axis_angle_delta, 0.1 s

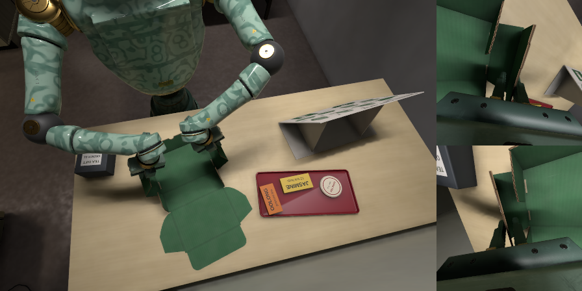R 456 -179 106, 3 -37 -93, -8 92 -37, 16. L 433 108 105, -3 37 -93, -8 93 37, 16. Base. Camera 724 -5 853, -35 15 -92, 35 94 2

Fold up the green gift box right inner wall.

right position: -0.1 0.1 0.1; rotation: 0.96 0.16 0.23 0.2; gripper: 1.9
left position: 0.0 -0.1 0.0; rotation: 0.68 0.59 -0.44 0.2; gripper: 2.2
